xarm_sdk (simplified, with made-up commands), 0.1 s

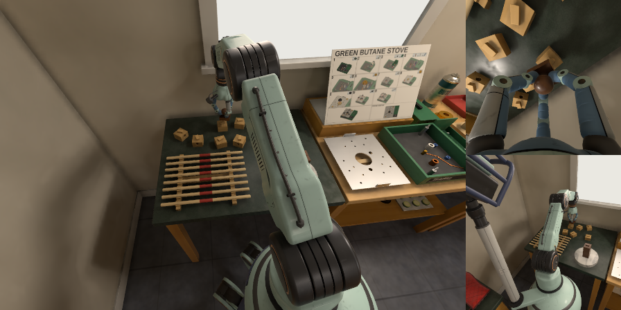R 491 -391 101, 0 0 -100, 87 -49 0, 20, tips 0 -18 145, 15 9 146, -16 9 146. Base. Head -52 51. Camera 22 150 682, 39 -49 -78, -79 -62 0
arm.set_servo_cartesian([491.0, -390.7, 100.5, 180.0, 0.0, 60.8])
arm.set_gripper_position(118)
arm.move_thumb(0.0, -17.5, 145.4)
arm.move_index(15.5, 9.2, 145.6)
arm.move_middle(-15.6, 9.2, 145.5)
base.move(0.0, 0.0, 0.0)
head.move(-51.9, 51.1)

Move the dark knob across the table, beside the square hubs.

arm.set_servo_cartesian([531.7, -361.4, 90.5, 179.8, -0.4, 60.3])
arm.set_gripper_position(29)
arm.move_thumb(0.0, -6.6, 140.0)
arm.move_index(0.6, 1.1, 137.6)
arm.move_middle(-1.1, 0.1, 137.1)
base.move(-0.1, 0.0, 0.0)
